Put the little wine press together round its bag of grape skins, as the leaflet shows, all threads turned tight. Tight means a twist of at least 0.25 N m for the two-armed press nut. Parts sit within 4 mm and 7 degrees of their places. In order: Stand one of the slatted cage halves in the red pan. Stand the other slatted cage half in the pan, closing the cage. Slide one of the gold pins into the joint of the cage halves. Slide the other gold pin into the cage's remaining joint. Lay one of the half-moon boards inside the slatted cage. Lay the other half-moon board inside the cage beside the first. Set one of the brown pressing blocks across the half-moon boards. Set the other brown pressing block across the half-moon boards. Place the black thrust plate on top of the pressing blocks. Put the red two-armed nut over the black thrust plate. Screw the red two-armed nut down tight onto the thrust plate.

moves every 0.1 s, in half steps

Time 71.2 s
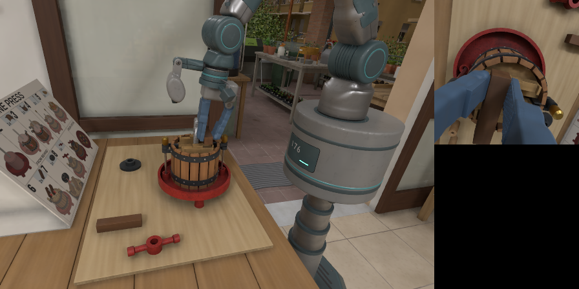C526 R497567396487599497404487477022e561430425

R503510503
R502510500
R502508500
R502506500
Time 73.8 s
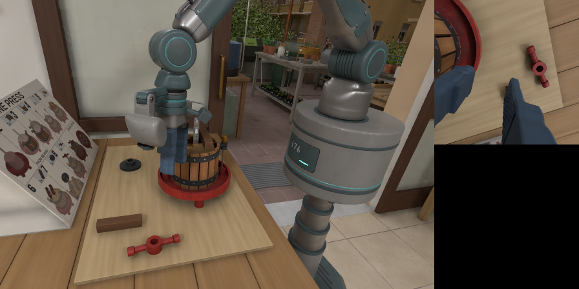C526 R478577365497600492475491404040e545450409

R428588461496430499500
R429588469494436501500
R432586474494442502500
R451572483496458502500
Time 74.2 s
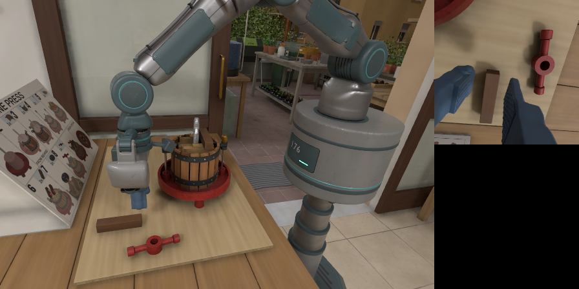C526 R463596357503599489521489403040e530474403

R471554491496476501500
R488526499497490503500
hold
R501498502499500502500
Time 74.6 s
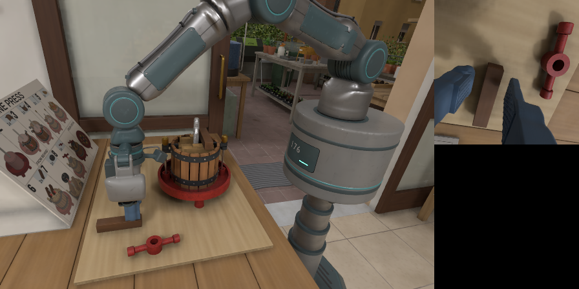C526 R461601356502599489528488405040e527482402

hold
R501500502
R501512502
R501526504
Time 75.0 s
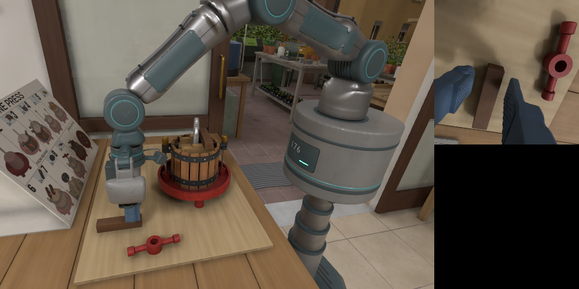C526 R461604357502599489528488405040e527483402

R498532506
R498526506
R501514504
hold
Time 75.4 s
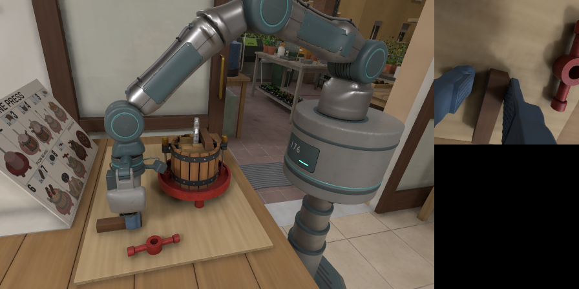C526 R460609357502599489528488405040e525488402

hold
R501496502500500500475
hold
hold
hold
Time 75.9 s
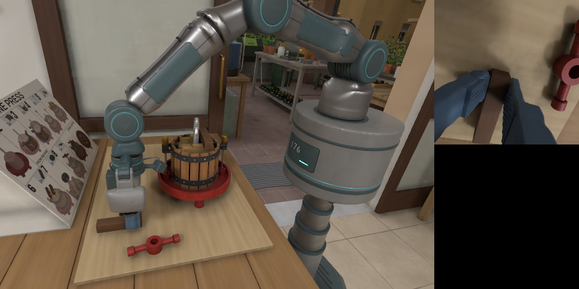C526 R460609357503599489528488405022e525488402

hold
hold
R502496501498500499493
hold
R501496502500500500500
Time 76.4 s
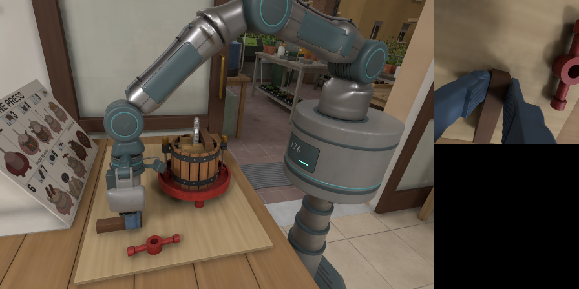C526 R460609357503599488528488405022e525488402

hold
hold
R503470503
R503442503
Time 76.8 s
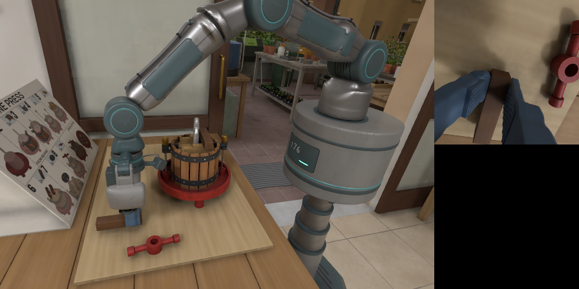C526 R460605357502599488528488405022e526486402

R502420507500496500500
R504416516500490500500
R501410525502484501500
R503408535502478501500
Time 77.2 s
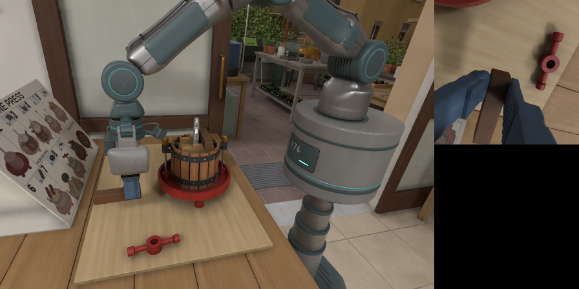C526 R460587361503599489537489408022e529473406

R505406551502466501500
R506408568502454501500
R513414585504442500500
R519420597504432500500
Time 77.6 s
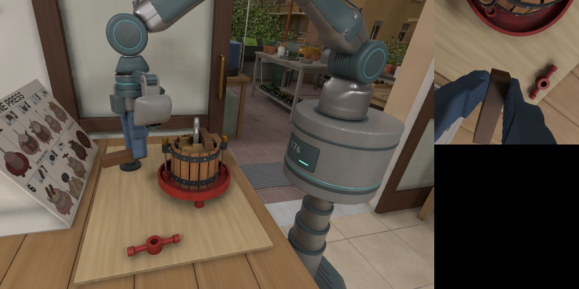C526 R462568376505600492568491427022e534459414

R534430605504422498500
R550442606503414497500
R569460601502410496500
R583476594502410495500
